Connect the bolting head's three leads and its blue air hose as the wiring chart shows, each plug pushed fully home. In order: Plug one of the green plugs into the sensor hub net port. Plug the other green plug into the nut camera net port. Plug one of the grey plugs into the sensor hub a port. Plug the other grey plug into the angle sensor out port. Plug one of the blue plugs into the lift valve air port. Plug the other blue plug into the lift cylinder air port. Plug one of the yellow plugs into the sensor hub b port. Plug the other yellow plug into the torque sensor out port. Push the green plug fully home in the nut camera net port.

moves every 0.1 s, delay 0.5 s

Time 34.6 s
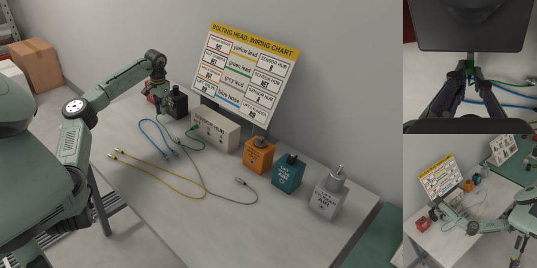C537 R458681531503600503568500427013e396642466

hold
hold
hold
hold
hold
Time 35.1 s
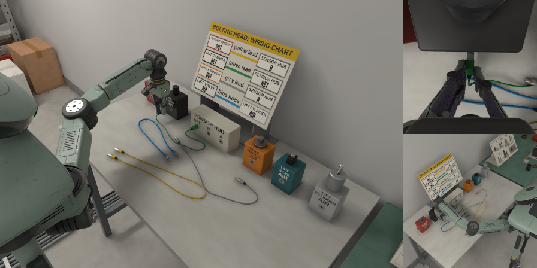C537 R458681531503600503568500427013e396642466

hold
hold
hold
hold
hold
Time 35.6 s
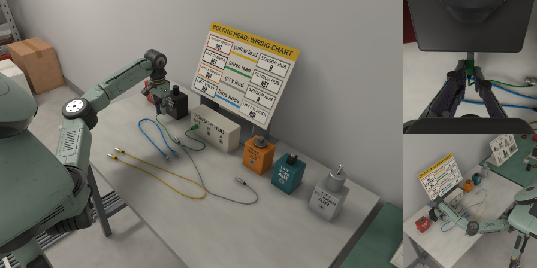C537 R458681531503600503568500427013e396642466

hold
hold
hold
hold
hold
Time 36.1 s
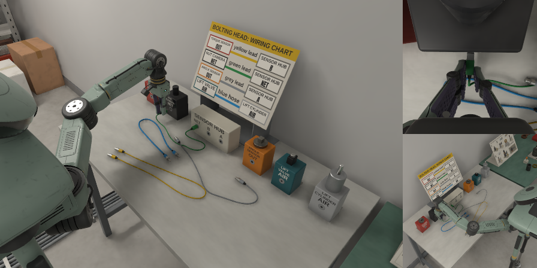C537 R458681531503600503568500427013e396642466

hold
hold
hold
hold
hold
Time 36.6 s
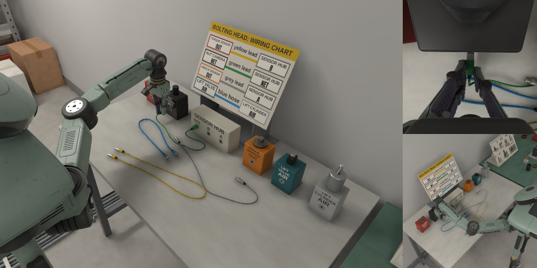C537 R458681531503600503568500427013e396642466

hold
hold
R501500501
R502500502501498500500
R504501503501497500500
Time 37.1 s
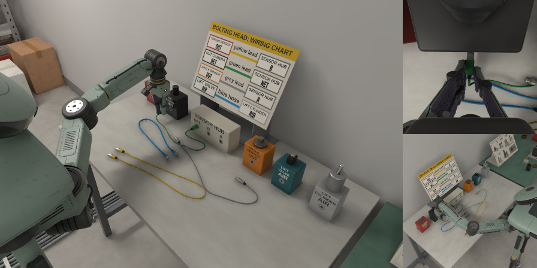C537 R458681531503600503568500427013e396642466

R504500503501498500500
R504500503
R504500503
R504500504
R503500504
